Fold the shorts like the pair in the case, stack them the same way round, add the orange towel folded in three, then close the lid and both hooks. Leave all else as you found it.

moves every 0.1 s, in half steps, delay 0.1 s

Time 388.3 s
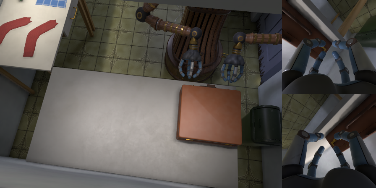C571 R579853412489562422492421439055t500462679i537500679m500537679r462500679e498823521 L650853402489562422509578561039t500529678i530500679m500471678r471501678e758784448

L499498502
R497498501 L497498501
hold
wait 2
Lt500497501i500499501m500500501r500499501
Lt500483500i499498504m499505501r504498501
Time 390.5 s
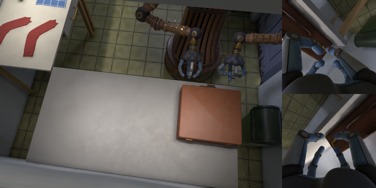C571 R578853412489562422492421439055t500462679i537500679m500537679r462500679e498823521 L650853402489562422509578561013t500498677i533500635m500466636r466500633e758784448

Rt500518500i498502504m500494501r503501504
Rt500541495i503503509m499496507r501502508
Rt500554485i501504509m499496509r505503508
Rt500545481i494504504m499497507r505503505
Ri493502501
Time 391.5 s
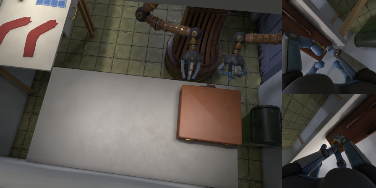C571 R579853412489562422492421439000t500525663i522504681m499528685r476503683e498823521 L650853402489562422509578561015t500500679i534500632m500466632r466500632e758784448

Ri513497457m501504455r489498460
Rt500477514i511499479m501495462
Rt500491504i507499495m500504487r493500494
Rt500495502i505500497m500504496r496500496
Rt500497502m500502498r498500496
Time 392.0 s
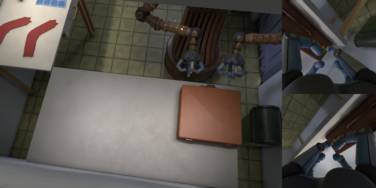C571 R578853412489562422492421439009t500503676i531500635m500532634r468500636e498823521 L650853402489562422509578561015t500500679i534500632m500466632r466500632e758784448

R499502502 L499500502
R500504500497500501500 L498502499497500501500
R500506496494500499500 L498506495495500502500
R501508492494500499500 L499508493493500501500
R501510492493500501500 L497510492491500501500
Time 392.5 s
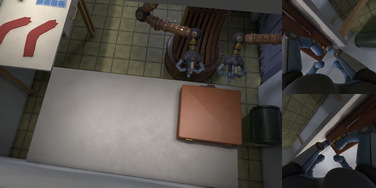C571 R578854411489560420492420441014t500500678i534500632m500534632r466500633e498823522 L650854401489560421508580559015t500500679i534500632m500466632r466500632e757785449

R500512489490500502500 L496510489491500501500
R499512487491500501500 L497510488491500501500e491508496
R500512485489500500500 L495510487490500502500e490508498
R498512484488500502500 L496512485488500502500e489512500
R499510482488500502500 L496512483488500502500
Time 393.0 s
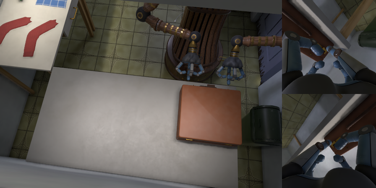C571 R579857407488553416492416447014t500500678i534500632m500534632r466500633e499824522 L648857397488554416507584553015t500500679i534500632m500466632r466500632e755788449

R500510480488500502500 L495510481488500502500
R500508480488500502500 L495506481488500502500
R500506480488500502500 L495506481488500502500
R500504480 L495504481
R497504481496500500500 L495504481496500500500
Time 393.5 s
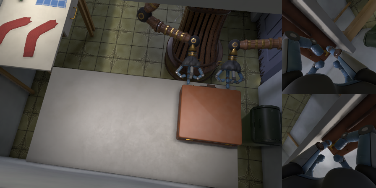C571 R578860400487544411494410457014t500500678i534500632m500534632r466500633e502826522 L647860391488544411506590543015t500500679i534500632m500466632r466500632e752792449

R497502481496500500500 L495502481496500500500e491500492
R499502482 L496502483e491496490
R498500484498500499500 L496500483497500501500
R499500487 L497500486
R500498489497498501500 L498498490
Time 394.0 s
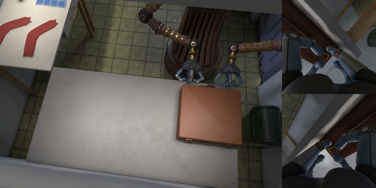C571 R578861395487542410494409459014t500500678i534500632m500534632r466500633e504827520 L646861385488541410505591541015t500500679i534500632m500466632r466500632e750792448

R499498493 L498498495
R499498497498500499500
hold
hold
hold
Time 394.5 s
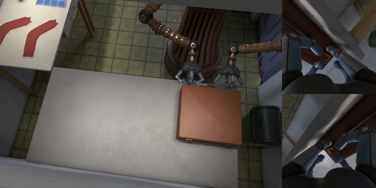C571 R578861393487541409494409460014t500500678i534500632m500534632r466500633e504827520 L645861384488541410505591541015t500500679i534500632m500466632r466500632e750792447

R497498503 L503496499498502499500
R497496503501500503500 L503494499
R497494501 L503492499
R497492501500500500500 L502492501
R497492503 L504492502
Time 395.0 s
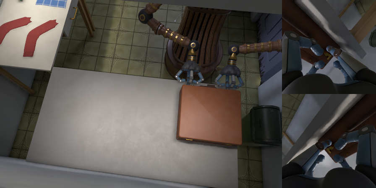C571 R577860393487541410495409460014t500500678i534500632m500534632r466500633e503827520 L646859383487541410506591540015t500500679i534500632m500466632r466500632e751791447

R497490503 L503492503
R497490503 L501490503
R497492503 L504490502
R495490502 L504492500
R495490502t500501500 L504492500
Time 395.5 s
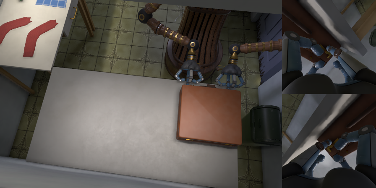C571 R576858394487541410495409459015t500499679i534500632m500534632r466500633e502826520 L647857383487541410506591540016t500501679i534500632m500466632r466500632e752790448

R495490502 L506490502e502492496
R495488502t500502499 L506488502t500498499e502490496
R497488501 L504488502e503492497
R497488501t500503499 L504488502e503494499
R499488502t500502499 L504488502e503494499
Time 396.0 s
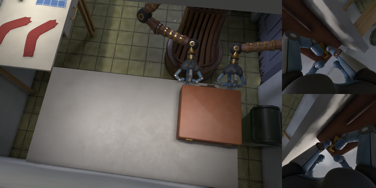C571 R575855393487541410495409459015t500499679i534500632m500534632r466500633e501825520 L648855383487541410506591540016t500501679i534500632m500466632r466500632e754788447

R498486504 L502486501t500498499e503494499
R500488504 L502486501e501496498
R499488502 L502486501t500498498e501496498
R500488500 L499486502e499496497
R501486503t500502499 L497488503e497496497
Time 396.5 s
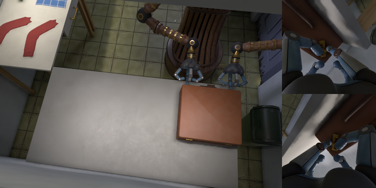C571 R575852394487541410495409459014t500500679i534500632m500534632r466500633e500825520 L649852383487541410506591540015t500500678i534500632m500466632r466500632e755787447

R501488503 L497488503t500498499e497496497
R502488501 L498488504t500497498e499496497
R504488502 L498488504e497498497
R504488502 L497490503t500497499e497498497
R504490502t500501499 L495490502t500497499e495498496
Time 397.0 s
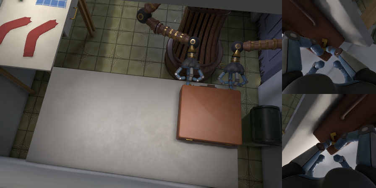C571 R575850393487541410495409460014t500500679i534500632m500534632r466500633e500825519 L648849383487541410506591540013t500498677i534500632m500466632r466500632e755785447

R504492502 L497490503t500498500e495498496
R504492502 L497492501t500501501e497498497
R504492502 L497492501t500502501e497498497
R504494502 L497492503t500501500e495498496
R504494502 L495494502t500501500
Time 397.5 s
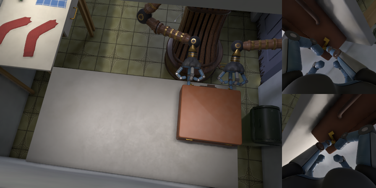C571 R576848393487541410495409459014t500501678i534500632m500534632r466500633e501825518 L647847384487541410506591540014t500499678i534500632m500466632r466500632e754785446

R504494502 L495494502
R504494502t500500501
Rt500499500 L498496504
R501498503
Rt500499500
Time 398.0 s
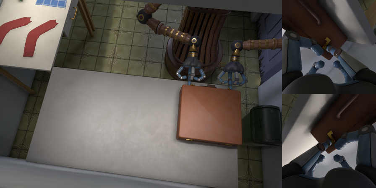C571 R577847393487541410495409460014t500500678i534500632m500534632r466500633e502825518 L646847384487541410506591540015t500500679i534500632m500466632r466500632e754785445

Rt500501500
hold
R501498503
R504498502 L497498503t500500501
L495498502
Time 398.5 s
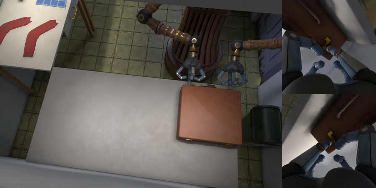C571 R577847393487541410495409460014t500500679i534500632m500534632r466500633e502825518 L646847384487541410506591540015t500500679i534500632m500466632r466500632e754785445

R504498502 L495498502
R504496502 Lt500496498
R504496502t500499500e499498491 L497498503t500495497
R506498501e499498491 L495496502
Rt500500499
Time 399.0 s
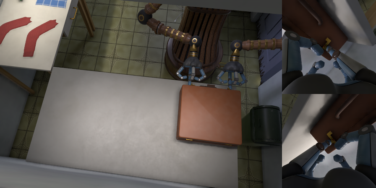C571 R578847393487541410495409460015t500499679i534500632m500534632r466500633e502825517 L646847384487541410506591540014t500499679i534500632m500466632r466500632e753785445

R506498502 Lt500500499
Rt500501499 L494496504t500502500
Rt500502499
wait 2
R503498503 L498498504
R500500504 L501500503t500499500
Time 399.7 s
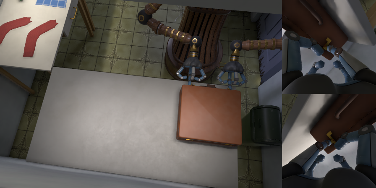C571 R578847393487541410495409460015t500499678i534500632m500534632r466500633e502825516 L645846383488541409506591540017t500502679i534500632m500466632r466500632e753785445

R496500505t500502499 L505500504
R493498506t500503499 L507500505t500498499
R492498509 L510498507
R493498512t500499501 L511498509t500499500
R493496521 L514496519
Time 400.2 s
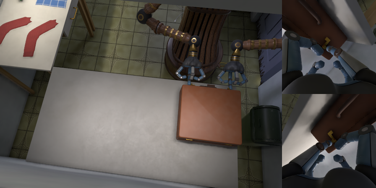C571 R576847394487541410495409460012t500502677i534500632m500534632r466500633e500824518 L647847384487541410506591540015t500500678i534500632m500466632r466500632e755785446

R494496530t500498501 L514496528e510496507
R493496536 L514494534e512496507
R494494539503500499500 L515494535e513498510
R491492537504500500500 L518492534504498500500e517494512
R491492537504500500500 L519492532506500501500e519490512
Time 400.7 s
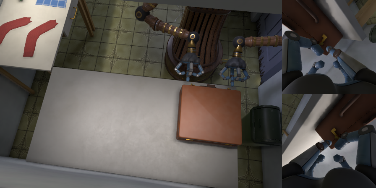C571 R575846403488542410494409459014t500500679i534500632m500534632r466500633e496822524 L651846392487541410506591541015t500500679i534500632m500466632r466500632e759784450

R489492537507500499500 L519490532506500501500e519488512
R488490538507500499500 L521490533505500498500e519488512
R486486538506500501500 L523488534505500498500e519484511
R488488538506500501500 L523488534506500501500e520484513
R487486536505500498500 L522486531506500501500e520484515
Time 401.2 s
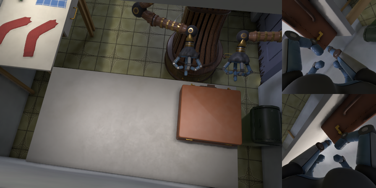C571 R571843413488547412494412454014t500500679i534500632m500534632r466500633e490818529 L657843401487546412506589546015t500500679i534500632m500466632r466500632e765780453

R488486534505500498500 L520486530505500498500e519484512
R488488532504500500500 L520486528505498498500e517486512
R487488529504502500500 L519488528504498500500e518486510
R488488528504502500500 L518488525504500500500
R490488524504500500500 L515490520
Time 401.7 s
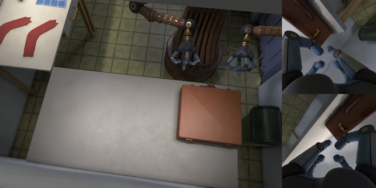C571 R568840421489550414493414450014t500500679i534500632m500534632r466500633e487814534 L662840408488550415507586550015t500500679i534500632m500466632r466500632e770776456

R493490521 L513490516503500499500
R495492517503500499500 L509492515
R495496511 L505494509
L503498503
hold
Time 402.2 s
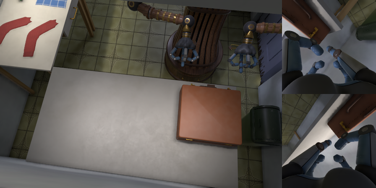C571 R566838426489553416493415448014t500500679i534500632m500534632r466500633e484812537 L665838412488552416507585552015t500500679i534500632m500466632r466500632e773773459

hold
Lt500501500m500500501r500500501
Lt500517506i504500513m500496513r496500513
Lt500552513i524500537m500476537r476500537
Lt500579507i555500544m500445544r445500544
Lt500584494i567500529m500433529r433500529
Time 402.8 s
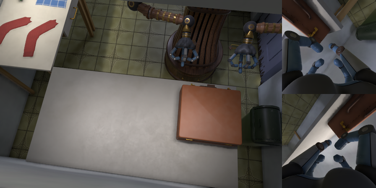C571 R566839426489553416493415448014t500500679i534500632m500534632r466500633e484812537 L665839412488552416507585552044t500522687i541500651m500459651r459500650e773773459

Lt500553489i548500508
Lt500528491i523500499m500477499r477500499
hold
Lt500505498
hold
